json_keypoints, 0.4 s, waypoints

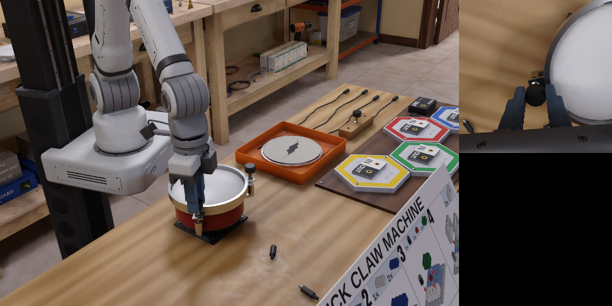R 432 -300 122, 0 0 -100, -7 100 0, 24. Base. Camera 823 -1017 673, -35 80 -48, 93 37 -5
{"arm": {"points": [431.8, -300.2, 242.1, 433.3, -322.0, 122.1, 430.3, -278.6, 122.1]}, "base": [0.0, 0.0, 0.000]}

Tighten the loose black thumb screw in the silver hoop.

{"arm": {"points": [431.9, -300.3, 244.0, 419.0, -326.9, 124.0, 444.9, -273.9, 123.9]}}
